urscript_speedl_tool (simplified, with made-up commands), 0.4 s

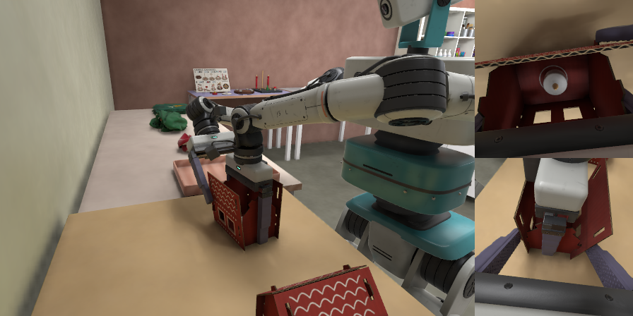R -14 326 663, 36 71 -60, -86 0 -52, 112. L 26 382 608, 0 100 0, -51 0 86, 121. Base. Camera 394, 0 33 94, 100 -1 0

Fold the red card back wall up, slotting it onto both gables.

right: speedl(in_tool([0.006, -0.003, 0.001, -0.03, 0.00, 0.04]), a=5)
right: rq_move(32)
left: speedl(in_tool([0.000, 0.000, 0.000, 0.00, 0.00, 0.00]), a=5)
left: rq_move(16)
set_base([0.000, 0.000, 0.000])
